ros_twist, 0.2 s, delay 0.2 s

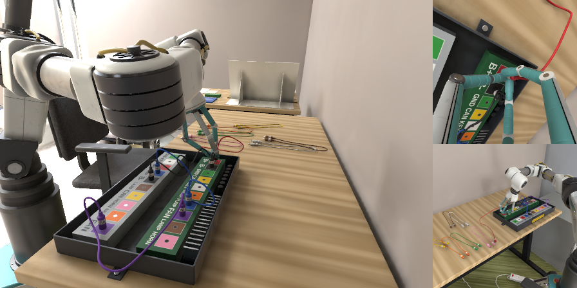R 495 -291 52, 34 -21 -92, 69 -61 40, 2, tips 0 -2 195, 8 -6 196, -1 10 197. Base. Camera 187 -887 346, 44 82 -36, 89 -46 2

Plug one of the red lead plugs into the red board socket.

twist: {linear: {x: -0.002, y: -0.001, z: 0.000}, angular: {x: 0.00, y: 0.00, z: 0.00}}
gripper: {position: 0.001}
thumb: {thumb_x: 0.000, thumb_y: -0.027, thumb_z: 0.015}
index: {index_x: 0.044, index_y: 0.004, index_z: 0.020}
middle: {middle_x: -0.028, middle_y: 0.032, middle_z: 0.019}
cmd_vel: {linear: {x: 0.000, y: 0.000}, angular: {z: 0.00}}
